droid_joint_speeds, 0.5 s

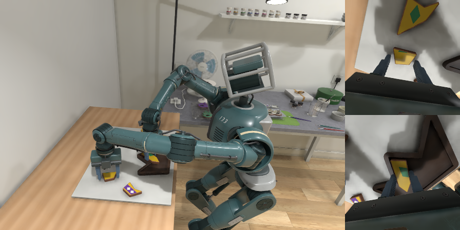R joints 124 -9 -123 76 -44 68 -73, 438 89 40, 0 0 -100, -67 -74 0, 35. L joints 112 23 -124 58 -59 81 -52, 599 215 33, 0 0 -100, -98 -19 0, 61. Torso joints 268. Base. Camera 383 867 695, -4 -87 -49, -100 2 6

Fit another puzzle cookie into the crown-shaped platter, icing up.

[-0.01, 0.00, 0.00, 0.00, 0.00, -0.01, 0.00, 0.72, 0.00, 0.00, 0.00, 0.01, 0.00, -0.01, 0.00, 0.59, 0.000, 0.000, 0.000, 0.000]
